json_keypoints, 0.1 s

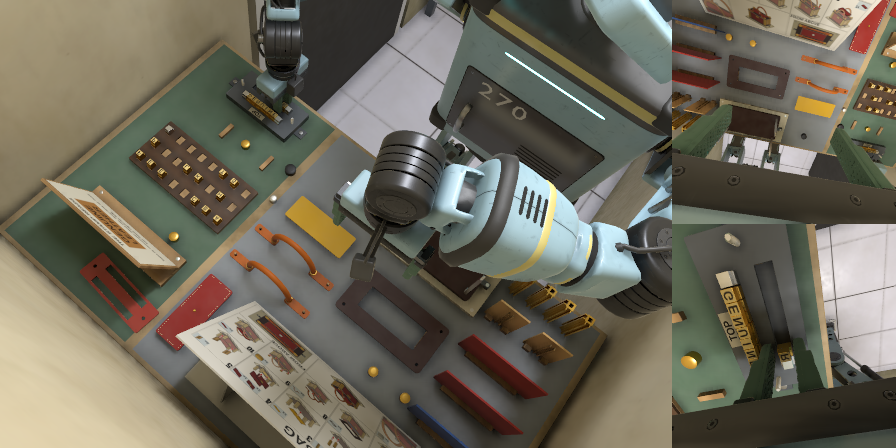R 192 -454 37, 1 0 -100, -100 2 -1, 22. L 459 -60 398, 0 0 -100, 0 -100 0, 110. Base. Camera 729 6 1115, -33 -16 -93, -62 78 9
{"right": {"points": [190.2, -454.0, 157.3, 212.5, -454.0, 37.6, 170.7, -453.2, 37.1]}, "left": {"points": [458.9, -60.4, 518.2, 458.9, -125.4, 398.2, 458.7, 4.6, 398.2]}, "base": [0.0, 0.0, 0.000]}

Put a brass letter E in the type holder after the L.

{"right": {"points": [190.3, -454.0, 158.3, 212.5, -454.1, 38.5, 170.8, -453.3, 38.1]}, "left": {"points": [458.9, -60.3, 518.7, 459.0, -125.4, 398.7, 458.8, 4.6, 398.7]}, "base": [-0.2, -0.2, 0.000]}
